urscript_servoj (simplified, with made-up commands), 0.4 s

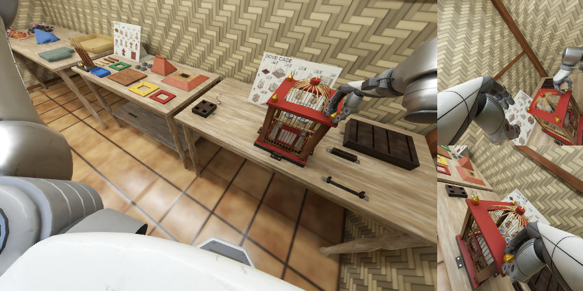R joints 120 77 -122 129 66 -42 73, 609 -220 276, 0 0 -100, 97 25 0, 16, tips 16 35 134, 25 67 135, 6 68 135, -11 45 61. L joints 108 74 -63 101 113 -58 11, 635 148 581, 22 -26 -94, -60 72 -34, 42, tips 14 -22 134, 25 -80 135, 7 -80 135, -11 -80 131. Torso joints 669. Base. Camera 129 23 584, 61 20 -77, 31 -95 0
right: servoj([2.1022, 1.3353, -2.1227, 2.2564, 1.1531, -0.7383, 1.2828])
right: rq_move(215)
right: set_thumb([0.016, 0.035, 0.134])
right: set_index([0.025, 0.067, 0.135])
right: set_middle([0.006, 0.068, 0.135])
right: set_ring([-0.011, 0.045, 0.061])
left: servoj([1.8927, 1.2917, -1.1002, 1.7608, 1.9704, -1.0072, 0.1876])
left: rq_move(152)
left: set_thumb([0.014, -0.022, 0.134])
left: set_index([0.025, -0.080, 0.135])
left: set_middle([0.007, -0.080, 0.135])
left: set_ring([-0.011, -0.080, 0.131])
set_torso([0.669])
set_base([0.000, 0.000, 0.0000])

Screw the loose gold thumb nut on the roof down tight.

right: servoj([2.1332, 1.1522, -2.0844, 2.2665, 1.2162, -1.2153, 2.0422])
right: rq_move(251)
right: set_thumb([0.017, 0.057, 0.126])
right: set_index([0.024, 0.056, 0.131])
right: set_middle([0.006, 0.054, 0.129])
right: set_ring([-0.011, 0.046, 0.061])
left: servoj([1.8925, 1.2927, -1.1007, 1.7638, 1.9689, -1.0056, 0.1894])
left: set_thumb([0.013, -0.022, 0.134])
left: set_ring([-0.011, -0.081, 0.131])
set_base([0.000, 0.000, -0.0002])
